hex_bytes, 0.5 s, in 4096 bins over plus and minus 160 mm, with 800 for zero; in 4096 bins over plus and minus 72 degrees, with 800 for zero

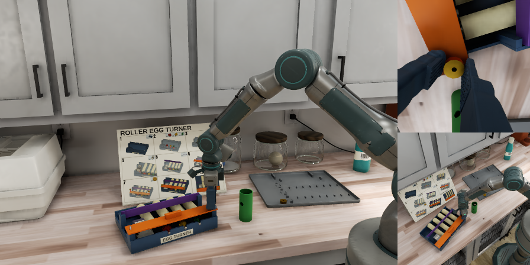R 37 555 1063, 1 99 13, 8 -13 99, 27. Base. Camera 648, -1 26 97, 100 2 0

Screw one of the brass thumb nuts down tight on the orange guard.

7F17FF8007FD7EE886966800800800
